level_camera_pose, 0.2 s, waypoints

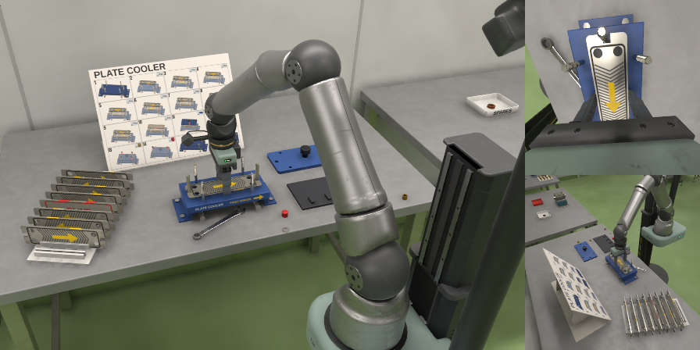R -92 790 1097, 0 100 0, -31 0 95, 57. Camera 856, 1 57 82, 100 -2 0
R477698524500600500469500595057

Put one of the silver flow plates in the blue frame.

R477698524500600500469500595047
